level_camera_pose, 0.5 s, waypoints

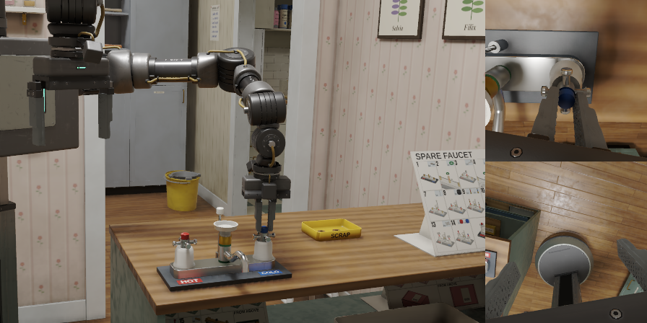R -264 153 969, 0 100 0, -65 0 -76, 110. L 70 433 1436, 0 100 0, 99 0 16, 18. Base. Camera 550, 1 19 98, 100 -4 0
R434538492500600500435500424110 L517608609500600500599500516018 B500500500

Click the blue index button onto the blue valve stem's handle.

L517608609500600500599500516035 B500500501
